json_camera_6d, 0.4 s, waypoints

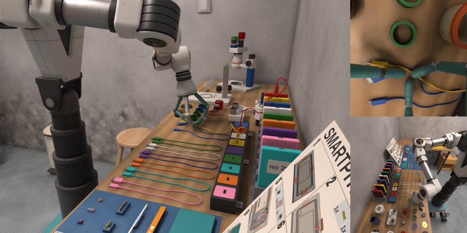R 78 55 1039, 21 96 18, 72 -3 -69, 12, tips 0 -13 168, 10 6 167, -11 6 168. Base. Camera 409, -1 -93 -36
{"arm": {"position": [0.078, 0.055, 1.039], "rotation": [0.657, -0.275, 0.702, 0.724, -0.029, -0.689], "gripper": 0.012, "thumb": [0.000, -0.013, 0.168], "index": [0.010, 0.006, 0.167], "middle": [-0.011, 0.006, 0.168]}, "base": [0.000, 0.000, 0.000]}

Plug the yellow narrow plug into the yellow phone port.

{"arm": {"position": [0.077, 0.050, 1.038], "rotation": [0.657, -0.274, 0.702, 0.724, -0.029, -0.689], "gripper": 0.013, "thumb": [0.000, -0.013, 0.168], "index": [0.011, 0.007, 0.168], "middle": [-0.011, 0.007, 0.168]}, "base": [0.000, 0.000, 0.000]}
